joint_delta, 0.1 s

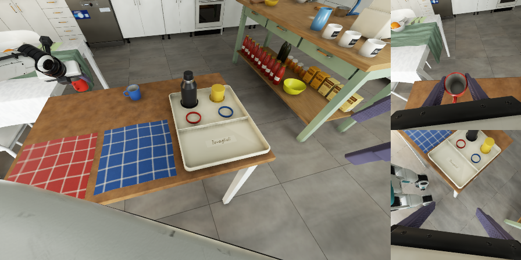R joints 124 71 -105 112 -66 86 -25, 413 -276 226, 12 28 -95, 92 -39 0, 128. L joints 89 71 -105 62 68 -39 42, 602 698 81, 57 40 -72, 57 -82 0, 59. Torso joints 320. Base. Head 14 52. Camera 143 19 482, 60 15 -78, 25 -97 0

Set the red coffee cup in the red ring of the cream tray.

R500500500500500500500499 L501502501505496498503480
